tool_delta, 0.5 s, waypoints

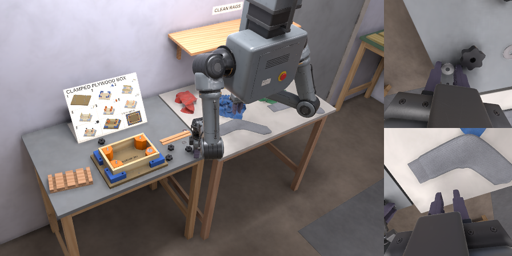R 361 1253 1667, 0 100 0, 92 0 39, 22. L 142 1408 1460, 0 100 0, -10 0 100, 27. Base. Camera 1420, 5 64 76, 100 -8 0

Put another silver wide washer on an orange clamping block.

R500500501 L503501481500500499474 B500500500
